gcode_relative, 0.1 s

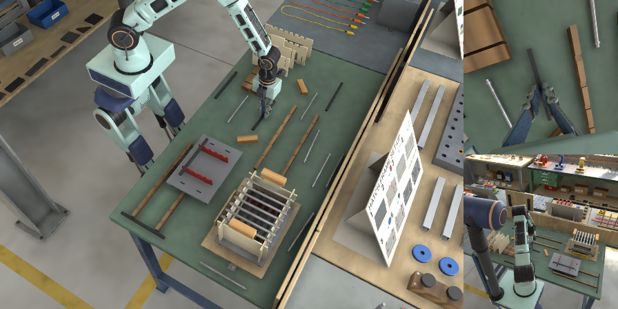R 511 177 24, 1 0 -100, 100 -4 1, 9. Base. Camera 928 -806 1231, -29 50 -82, 87 50 0

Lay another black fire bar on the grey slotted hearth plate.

G91 G1 X0.0 Y0.1 Z1.9 A0.0 B0.0 C0.0 S0.3
